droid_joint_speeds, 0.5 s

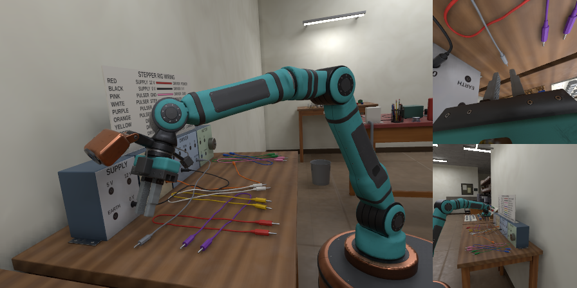R joints -60 22 76 16 57 -35, 469 818 72, 0 47 -88, -100 0 0, 22. Camera 3 1161 310, 58 -80 -18, -81 -57 -9

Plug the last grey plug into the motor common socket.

[0.10, -0.05, 0.38, 0.94, -0.52, -1.02, 0.80]
